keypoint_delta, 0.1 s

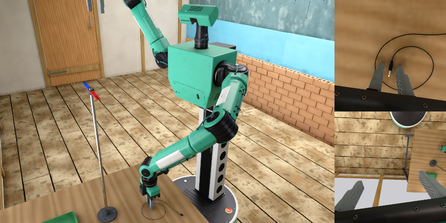R -357 145 1447, 0 100 0, 67 0 -74, 110. L -78 939 947, 0 100 1, 49 0 -87, 24. Base. Camera 1716, 0 44 90, 100 0 0

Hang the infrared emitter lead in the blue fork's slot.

R500500500 L500503500500500499500500499 B500500500
